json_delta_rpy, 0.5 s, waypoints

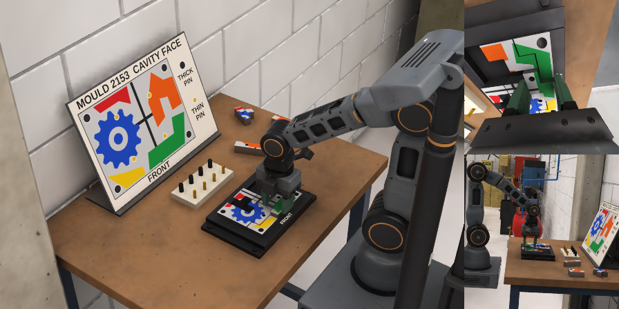R 330 53 54, 0 0 -100, -100 -1 0, 43. Base. Camera -335 1098 1165, 48 -63 -62, -80 -60 -2

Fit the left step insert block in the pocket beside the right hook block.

{"arm": {"position": {"x": -0.9, "y": -0.3, "z": -3.6}, "rotation": {"roll": 0.2, "pitch": 0.1, "yaw": 0.3}, "grip": 0.62}, "base": {"forward": 0.2, "left": 0.0, "turn_left": 0.0}}
